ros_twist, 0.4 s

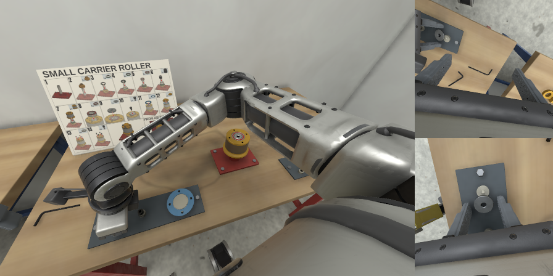R 312 118 23, 10 31 -94, 99 -10 7, 48. L 305 265 183, 0 0 -100, 0 100 0, 110. Base. Camera 113 -37 420, 64 -32 -70, -45 -89 0

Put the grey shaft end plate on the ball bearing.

right_twist: {linear: {x: -0.001, y: -0.002, z: -0.001}, angular: {x: -0.01, y: -0.02, z: 0.00}}
right_gripper: {position: 0.012}
left_twist: {linear: {x: 0.000, y: 0.000, z: 0.000}, angular: {x: 0.00, y: 0.00, z: 0.00}}
left_gripper: {position: 0.110}
cmd_vel: {linear: {x: 0.000, y: 0.000}, angular: {z: 0.000}}
